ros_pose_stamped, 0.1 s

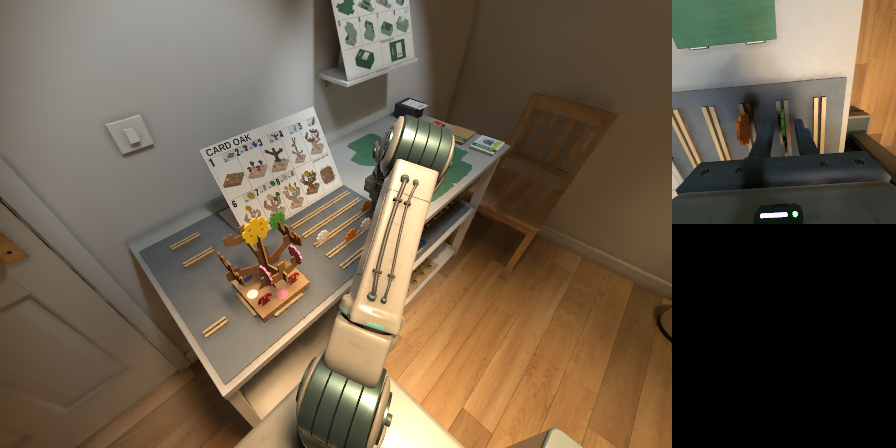R 391 -508 44, 0 0 -100, -100 -1 0, 30. Base. Camera -18 93 684, 51 -50 -70, -70 -72 0
pose: {position: {x: 0.3910, y: -0.5081, z: 0.0439}, orientation: {x: 0.709, y: -0.705, z: 0.001, w: 0.001}}
gripper: {position: 0.0302}
base: {forward: 0.0000, left: 0.0000, turn_left: 0.000}

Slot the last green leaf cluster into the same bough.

pose: {position: {x: 0.3916, y: -0.5075, z: 0.0438}, orientation: {x: 0.709, y: -0.705, z: 0.001, w: 0.001}}
gripper: {position: 0.0002}
